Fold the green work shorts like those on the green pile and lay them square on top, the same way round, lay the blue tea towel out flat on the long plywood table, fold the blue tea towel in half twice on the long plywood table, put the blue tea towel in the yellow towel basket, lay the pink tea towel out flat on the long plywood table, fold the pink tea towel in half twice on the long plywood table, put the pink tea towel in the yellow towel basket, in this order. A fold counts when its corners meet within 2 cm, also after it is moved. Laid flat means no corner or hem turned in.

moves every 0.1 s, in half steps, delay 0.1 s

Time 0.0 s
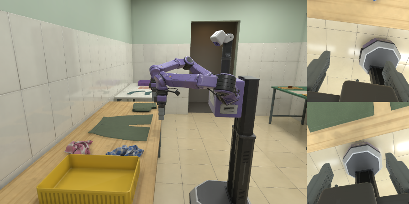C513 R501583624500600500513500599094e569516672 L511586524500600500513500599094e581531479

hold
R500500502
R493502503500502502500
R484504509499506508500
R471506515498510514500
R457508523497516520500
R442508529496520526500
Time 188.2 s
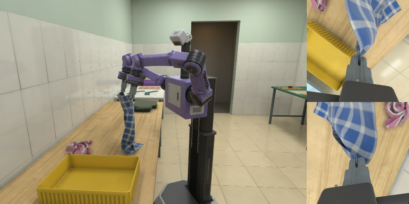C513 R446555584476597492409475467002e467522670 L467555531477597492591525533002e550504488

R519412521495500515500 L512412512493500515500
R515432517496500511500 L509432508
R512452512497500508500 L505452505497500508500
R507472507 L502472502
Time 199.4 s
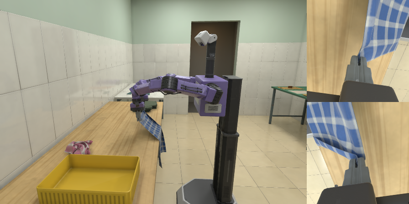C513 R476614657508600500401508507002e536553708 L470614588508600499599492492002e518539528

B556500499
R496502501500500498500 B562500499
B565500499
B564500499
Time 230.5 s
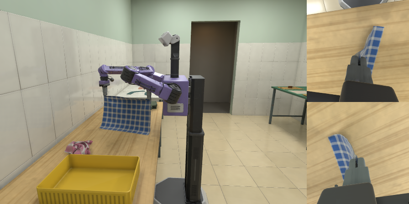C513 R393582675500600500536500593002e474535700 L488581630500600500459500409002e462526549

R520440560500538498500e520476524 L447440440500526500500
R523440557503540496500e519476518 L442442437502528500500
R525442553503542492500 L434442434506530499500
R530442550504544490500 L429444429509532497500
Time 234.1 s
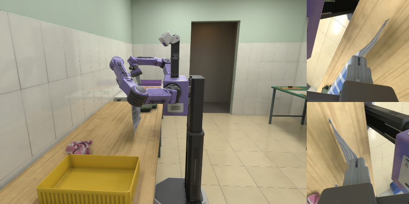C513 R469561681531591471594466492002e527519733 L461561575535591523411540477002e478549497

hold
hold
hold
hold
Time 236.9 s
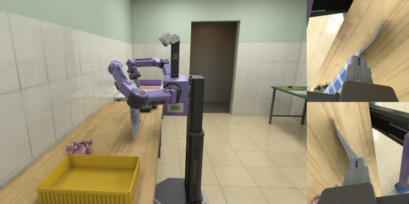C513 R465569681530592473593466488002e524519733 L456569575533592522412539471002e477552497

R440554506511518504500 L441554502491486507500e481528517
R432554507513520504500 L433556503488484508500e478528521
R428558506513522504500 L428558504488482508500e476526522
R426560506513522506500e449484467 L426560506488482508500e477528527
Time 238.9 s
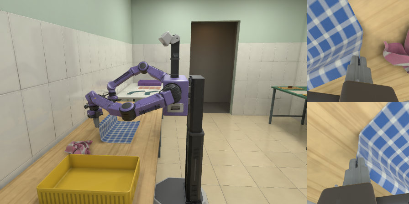C513 R405623686504600494574492433002e477527699 L397624580506600506429508430002e461578526

R430572504509516510500 L430572504494488511500
R434570505509514510500 L434570505494488511500
R438566506506512511500 L438564504494490511500e491508567
R446558505507510509500 L447556503494492511500
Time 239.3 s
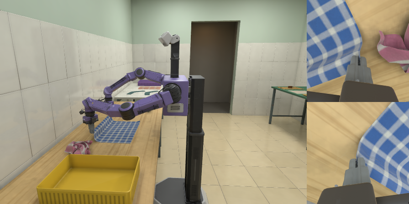C513 R393636686499600498568499427002e468542691 L385636581500600502434502425002e459580538

R457546505505508509500 L457546503496494510500
R469534503 L467534502497496508500
R479522503503504505500 L478522500
R487512502 L486512500499498504500
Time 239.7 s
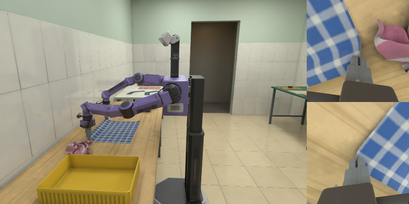C513 R388642687496600500566503425002e466552688 L379643581496600501436498423002e458580546

R494506501
hold
hold
hold
R498508502500500502500 L498506502
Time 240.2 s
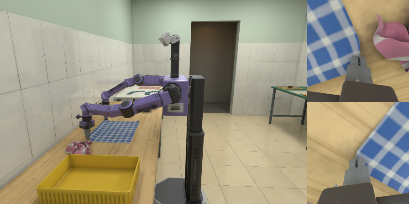C513 R387643687495600501565504424002e466553687 L379643581495600501436497423002e458580547

R495516503 L496514501500500502500
R493524503499500504500 L493522503499500504500
R493524505501500504507 L494524501499500504510
R491518507501500506500 L492518499499498504507
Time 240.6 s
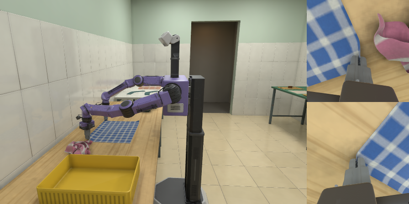C513 R386646687494600500565504424002e466555687 L378646581494600501436497423002e458580548

R492512509501500506506 L491510494499496504510
R490504510501500506500 L489504492501494504500
R490502512501500506507 L490502488501494506507
R490500512501500506500 L490502488501494506500
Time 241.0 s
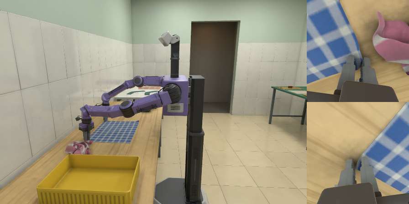C513 R385647689491600501565507424021e466556687 L376647581492600500438495422021e458580549

R490500512501500506507 L490502488501492506507
R490500512501500508500 L490502488
R492498513 L490498488499494504500
R491490515 L488488488499496504500
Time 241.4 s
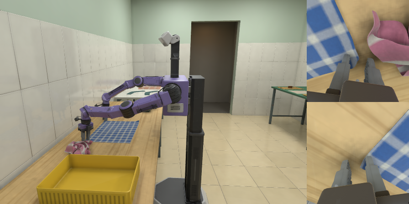C513 R383648690487599501565509424028e466557688 L375648579489599501441494419028e458581548

R492478513500500502500 L490478488500496502500
R494474509 L493474493500494502500
R497474504500498502503 L497476495500490500500
R502472498500492500500e507476515 L500472500500480500500
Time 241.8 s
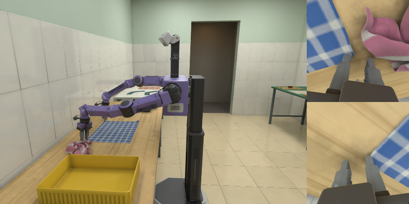C513 R382645692486599501565510424028e466556689 L373645577488599500443493418028e458579547

R507466497500488500500e507466517 L504466503500470500503e499496494
R507460495500484500500 L505460505500462500500e499496492
R509460493500482500500 L505458505500456500500
R509466493500482500500 L506466503500454500500
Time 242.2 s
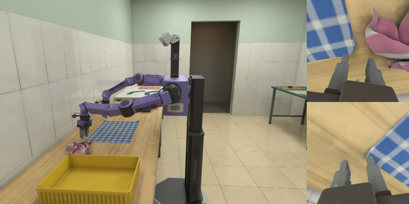C513 R383640692486599500569510428031e467551691 L374640578488599498457493410031e458578546

R509474493500482498500 L506474503502452500500
R509482495500482498500 L506482503502450498500
R509488495501480496500 L506488503502450498500
R509490495501480496500 L508490501502448498500
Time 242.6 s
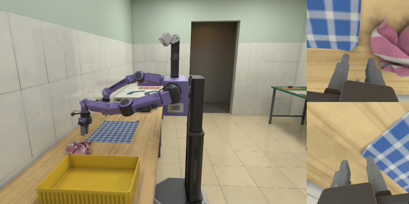C513 R384636691486599499576510436031e468546692 L374636578489599496481494402031e457577545

R509492495501480496500 L508492501502448498500e501500506
R507492495501482496500 L508492503504448499500
R507494495503482496500 L508494503504450499500
R507494495503482496500 L508494503504450499500
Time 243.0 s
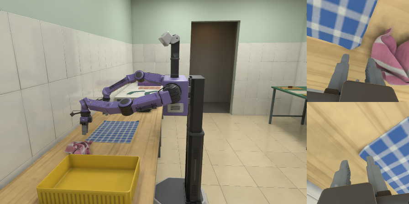C513 R385634690489599498583509445031e468545693 L376634578491599495513496401031e457576546

R509494493503482496500 L508494501504450499500
R509494493501482496500 L508494501504448499500
R507494495501482496500 L506494501502448498500
R507494495501482494500 L506494503502448498500
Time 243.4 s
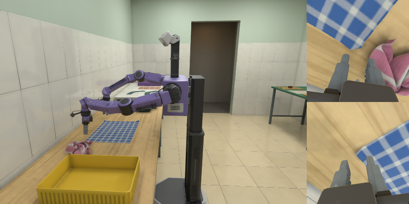C513 R387634689490600498588508452031e469545693 L377634579493600495536498407031e457576546

R507496497501482494500 L508496503503448496500e503500509
R507496497503480496500 L508496503504450499500
R507496495503480496500 L508498501504450499500
R507496495503480496500 L508496501504450499500
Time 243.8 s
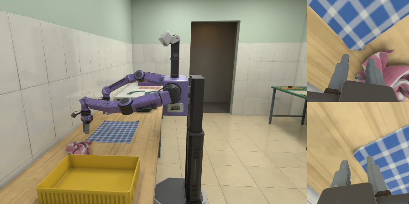C513 R388633689493600498593506463031e468545693 L378633579496600495563499422031e457576547

R507496495501482496500 L508496501504448499500
R507498497501482496500 L508496501504448499500
R507498497501482496500 L506498501502448498500
R507498497501482496500 L508498501503448496500e502500502
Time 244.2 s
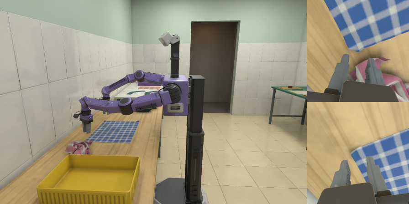C513 R389632688495600498596504471031e468545693 L379632579497600496580500440031e457575546

R507498497503482496500 L508498501505448497500e502504500
R507498497503482494500 L508498501504450499500e501508496
R505498497503482494500 L508498501504450499500
R505498497501482496500 L508500499502452498500
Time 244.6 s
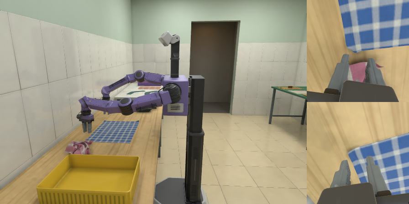C513 R390632688498600499598502482031e468545692 L380632580499600498594500467031e457576546

R503500496501484496500 L506500501502454498500
R502500498500486498500 L506500501502464498500
R502500498500490498500 L504498501502474498500
L502498498502484498500
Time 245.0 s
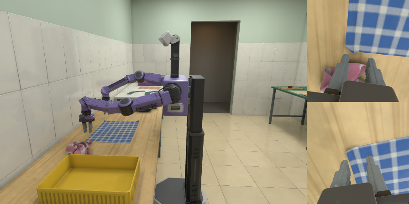C513 R390632687500600500599500490031e468546692 L381632580501600499599499488031e457576545

hold
hold
L500500500
hold
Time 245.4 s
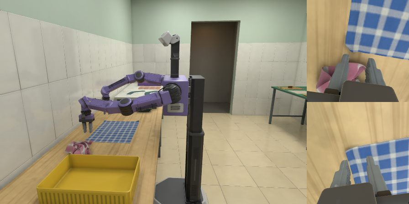C513 R390632687500600500600500491031e468546692 L381632579501600500600499492031e457576544

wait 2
R498504500 L498504502500500502500
R494508499 L494506501
R492510497 L492510501
R490510496502500502497 L490512500500500502497
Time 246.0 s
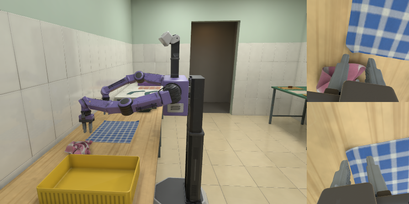C513 R390633687500600500600500491031e468547692 L381633580500600500600500492031e457576545

R490510496 L490512500
R490512498 L490512500
R490512498500500502500 L490512498500500502500
R490512496 L490512498499500504500
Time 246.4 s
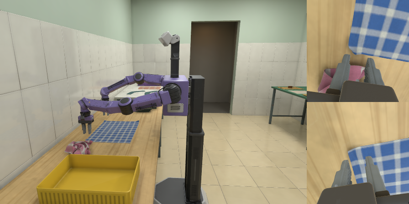C513 R388635687499600500600501491028e467549690 L379635580500600500600500491028e457575547

R490512498500500502500 L490512500
R490514496 L490512500
R490512498502500502500 L490512500502500502500
R490514498502500502497 L490512500502502502497
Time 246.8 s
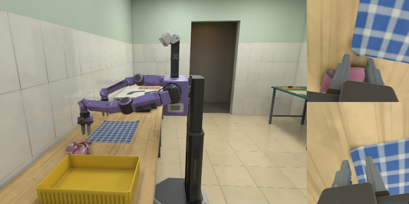C513 R387636686499600500600501491028e466552689 L377636580498600500600502491028e456575549

R492514499 L492514501
R492514499499500504500 L492514499499500504500
R494514497 L494514499
R494514499 L494514499499500504500
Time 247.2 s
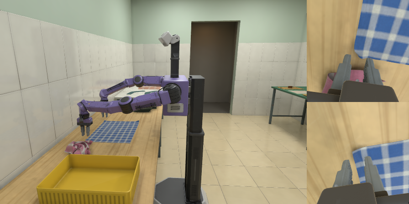C513 R385639686497600500600503491025e466555687 L376639580497600500600503491025e456575552

R494514499502500502500 L496516501
R496514499 L496516501
R498516500 L496516499
R498516500 L498514500
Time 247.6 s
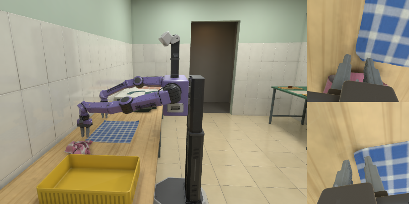C513 R384641686496600501600504491025e466558686 L375641580496600500599504491025e457575554

R500516500 L498514500
R500516500 L500516500
R500516500 L500516500
R500516500 L500516500
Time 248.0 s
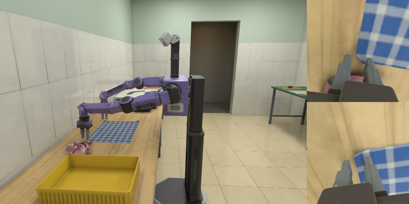C513 R384644686496600501600504491025e465561685 L375644580496600500599504491025e457575556

R500514500 L500516500
R500514500 L500516500
R500514500 L500514500
R500514500 L500514500
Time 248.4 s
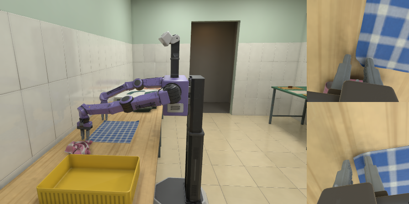C513 R384646686496600501600504491025e465562685 L375646580496600500599504491025e457575559

R500514500 L500514500
R500514500 L502514500
R502516500 L502514500
R500514498 L502514500
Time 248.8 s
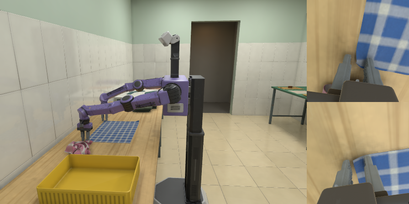C513 R384648686496600501600504491025e466565684 L375648579496600500599504491025e458575562

R500510500
R500500500 L500500500
L498500500500500500500
hold
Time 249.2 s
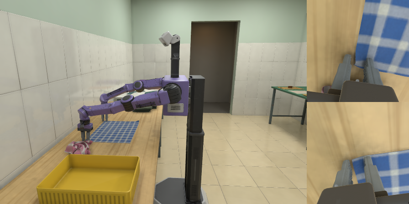C513 R384649686496600501600504491025e466567683 L375649580495600500599505491025e458575563

hold
L500500500
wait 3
R500502500 L500502500
R500504500 L500504500
R500504500500500502497 L500504500500500500496
R500504498
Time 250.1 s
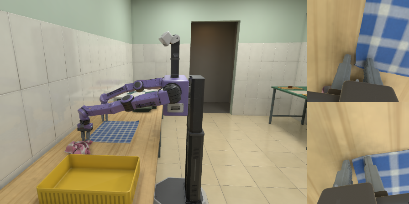C513 R384649686496600501600504491024e466566684 L375649580495600500599505491023e458575563

R502504500500500500496 L500504500500500500497
R502506498 L502504498
R504504501500500500496 L504504499500500500495e496518455
R506504499 L504506499
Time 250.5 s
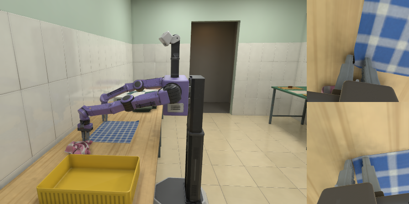C513 R385649686496600501600504491014e466565684 L376649580495600500599505491013e458575562

R506506501500500500497 L506506499500500500497
R506506499
R504504501500500500497 L506504499
R506504501 L506504499500500500497
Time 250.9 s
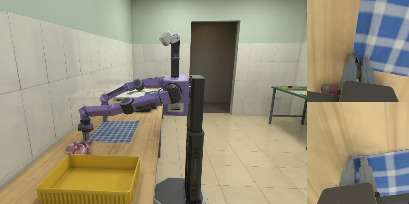C513 R386649686496600501600504491006e466563685 L376649580495600500599505491010e457578555

R506504501 L506506499
R506506499500500500497 L506506499500500500497
R506504499 L506504499
hold
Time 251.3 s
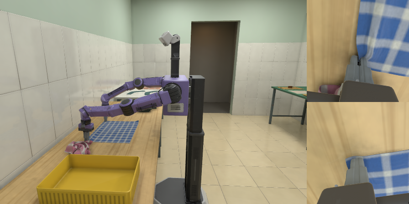C513 R387649686495600501599505491000e466561686 L377649579495600500599505491003e458579552

L504506499
R502506500
hold
R502504500
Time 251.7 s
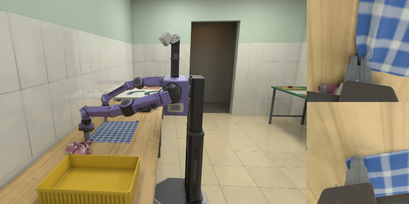C513 R387649686495600501599505491000e466560687 L378649579495600501599505491003e458579550

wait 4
R500506502 L500504500
hold
R500504502
L500506500
hold
hold
hold
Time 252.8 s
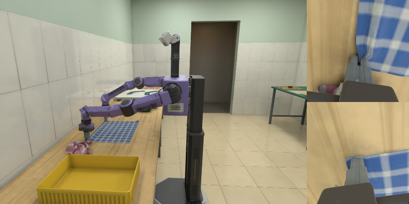C513 R387649686495600501599505491000e466560687 L378649579495600501599505491003e458579550

L500504500
R500506502
hold
R500504502 L500506500
hold
hold
L500504500
R500506502
hold
R500504502
L500506500
hold
hold
L500504500
R500506502
hold
R500504502 L500506500
hold
hold
L500504500
R500506502
hold
R500504502
L500506500
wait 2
L500504500
R500506502
hold
R500504502 L500506500
hold
L500504500
hold
R500506502
L500506500
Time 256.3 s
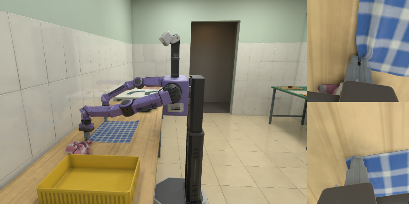C513 R387649686495600501599505491000e466560687 L378649579495600501599505491003e458579550

R500504502
hold
L500504500
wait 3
R500498502
R500490502500500498509 L500502500
R504484503499500496500
R506482501499500494513 L500498500
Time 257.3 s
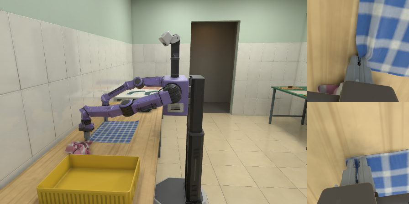C513 R387648686496600501600504491008e466559687 L378649579495600500599505491003e458579550

R510480500499500492500
R512480500498500489509 L500496500
R512480500498500489500 L500496500500500500490
R512484500498500489500 L500496500
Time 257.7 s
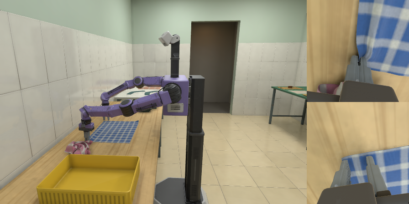C513 R389645686500600500600500491030e466558687 L378648579495600500599505491002e458579550

R508490499499500492500
hold
hold
hold
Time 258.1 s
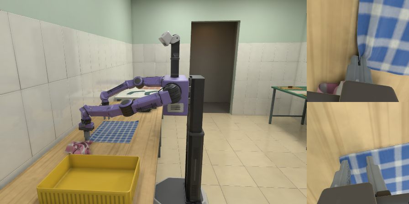C513 R390644686504600499600496491030e466558687 L378648579495600500599505491002e458579549

R500500500
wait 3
L502502498 B501500500
L509502497 B504500500
L517502497 B507500500
